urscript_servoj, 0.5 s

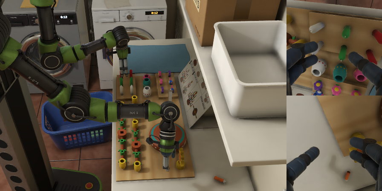R joints -12 32 57 -35 -94 -74, 658 -157 125, 9 8 -99, 6 99 9, 47, tips 0 -32 145, 12 32 146, -12 32 146. L joints 28 -12 116 -27 -94 -108, 353 389 135, 9 -19 -98, -23 95 -20, 46, tips 0 30 144, 12 -33 146, -12 -33 146. Torso joints 816. Base. Camera 707 -1022 1233, -13 74 -66, 99 17 0
servoj([-0.2025, 0.5537, 0.9970, -0.6068, -1.6394, -1.2847]) # right
rq_move(160) # right
set_thumb([0.000, -0.032, 0.145]) # right
set_index([0.012, 0.032, 0.146]) # right
set_middle([-0.012, 0.032, 0.146]) # right
servoj([0.4890, -0.2036, 2.0179, -0.4701, -1.6366, -1.8779]) # left
rq_move(161) # left
set_thumb([0.000, 0.030, 0.144]) # left
set_index([0.012, -0.033, 0.146]) # left
set_middle([-0.012, -0.033, 0.146]) # left
set_torso([0.816])
set_base([0.000, 0.000, 0.0000])

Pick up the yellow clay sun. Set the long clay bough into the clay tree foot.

servoj([-0.2166, 0.4892, 1.1525, -0.5374, -1.2734, -1.8967]) # right
rq_move(157) # right
set_thumb([0.000, -0.034, 0.146]) # right
set_index([0.012, 0.032, 0.147]) # right
set_middle([-0.012, 0.032, 0.147]) # right
servoj([0.1905, -0.2618, 2.0754, -0.2316, -1.4068, -2.1231]) # left
rq_move(126) # left
set_thumb([0.000, 0.041, 0.146]) # left
set_index([0.012, -0.040, 0.146]) # left
set_middle([-0.012, -0.040, 0.146]) # left
set_base([0.000, 0.000, 0.0002])
